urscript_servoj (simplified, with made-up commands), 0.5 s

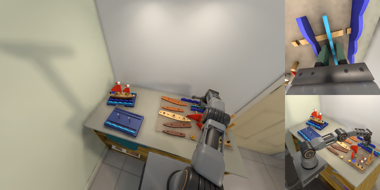R joints 17 77 37 3 59 -109, 694 -187 843, 14 0 -99, 99 1 14, 24. Torso joints 526. Base. Camera 18 189 1556, 67 19 -71, 27 -96 0
servoj([0.2988, 1.3362, 0.6395, 0.0489, 1.0330, -1.9009])
rq_move(191)
set_torso([0.526])
set_base([0.000, 0.000, 0.0000])

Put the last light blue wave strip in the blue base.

servoj([0.2988, 1.3600, 0.6252, 0.0495, 1.0227, -1.9015])
rq_move(255)
set_base([0.000, 0.000, 0.0001])
